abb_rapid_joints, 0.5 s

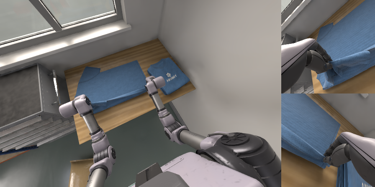R joints 8 -4 95 -5 -70 2, 514 -250 66, -8 0 -100, 100 -3 -8, 0, tips 14 37 125, 21 50 125, 5 50 126, -11 47 122, -28 49 110. L joints 17 -3 97 -2 -82 -2, 549 248 136, -9 0 -100, -100 3 9, 0, tips 13 -38 124, 21 -51 126, 5 -51 125, -11 -47 122, -28 -48 109. Torso joints 523. Base. Camera 210 -24 830, 33 -16 -93, -43 -90 0
T_ROB_R: MoveAbsJ [8.0,-3.8,94.7,-4.6,-70.2,1.7], vmax, fine, tool0;
T_ROB_R: g_MoveTo 0.0;
T_ROB_R: Set_thumb [14.3,37.2,124.8];
T_ROB_R: Set_index [20.6,49.5,125.4];
T_ROB_R: Set_middle [5.0,50.0,125.9];
T_ROB_R: Set_ring [-10.8,47.5,122.1];
T_ROB_R: Set_little [-28.4,48.6,109.6];
T_ROB_L: MoveAbsJ [16.7,-3.3,97.0,-2.2,-81.6,-2.2], vmax, fine, tool0;
T_ROB_L: g_MoveTo 0.0;
T_ROB_L: Set_thumb [13.0,-38.4,124.2];
T_ROB_L: Set_index [20.8,-51.2,125.7];
T_ROB_L: Set_middle [5.0,-51.4,125.1];
T_ROB_L: Set_ring [-10.8,-47.2,122.0];
T_ROB_L: Set_little [-28.4,-48.5,109.4];
Set_torso [523.0];
Set_base [0.0,0.0,0.0];

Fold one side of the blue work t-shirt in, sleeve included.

T_ROB_R: MoveAbsJ [19.0,-2.9,80.2,-3.6,-76.8,2.5], vmax, fine, tool0;
T_ROB_R: Set_thumb [20.5,76.6,103.9];
T_ROB_R: Set_index [18.5,27.3,114.4];
T_ROB_R: Set_middle [5.0,38.2,119.7];
T_ROB_R: Set_ring [-10.3,47.4,122.1];
T_ROB_R: Set_little [-28.8,49.4,109.6];
T_ROB_L: MoveAbsJ [34.6,-2.6,64.6,-1.8,-77.2,-0.8], vmax, fine, tool0;
T_ROB_L: Set_thumb [20.3,-75.3,104.4];
T_ROB_L: Set_index [18.7,-29.9,115.1];
T_ROB_L: Set_middle [5.0,-41.2,119.5];
T_ROB_L: Set_ring [-10.3,-47.1,122.0];
T_ROB_L: Set_little [-28.4,-48.7,109.4];
Set_base [0.1,0.1,0.0];
